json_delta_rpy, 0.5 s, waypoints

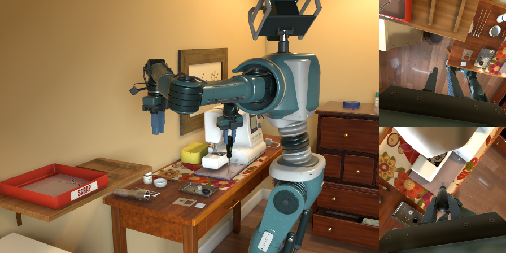R 315 -182 947, 12 -24 -96, -66 -75 10, 25. L 358 328 1095, 1 -1 -100, 1 -100 1, 24. Base. Camera -365 1397 1382, 48 -85 -21, -87 -49 -2

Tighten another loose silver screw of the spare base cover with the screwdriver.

{"right": {"position": {"x": -1.7, "y": -1.3, "z": -3.1}, "rotation": {"roll": 13.9, "pitch": -8.1, "yaw": -62.7}, "grip": 0.00}, "left": {"position": {"x": 0.7, "y": -0.5, "z": 0.9}, "grip": 0.23}, "base": {"forward": -0.5, "left": -0.2, "turn_left": 0.0}}
